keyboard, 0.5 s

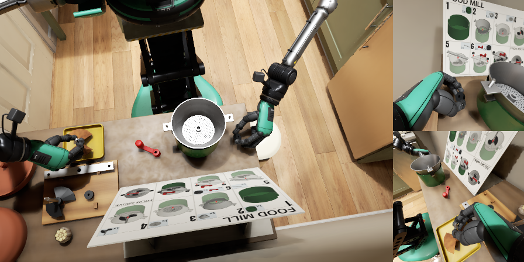R -343 716 243, 17 76 63, 77 30 -57, 4, tips 16 36 124, 23 55 125, 6 54 125, -10 42 58, -22 41 53. L 131 768 277, -67 72 -20, -27 1 96, 16, tips 16 -32 124, 24 -63 125, 6 -64 124, -10 -43 56, -22 -42 51. Base. Camera 800, 0 93 36, 100 0 0

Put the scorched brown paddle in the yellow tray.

R> f9 thumb 0 -7 2 index 0 4 1 middle 0 4 1 L> x15 thumb -1 1 0
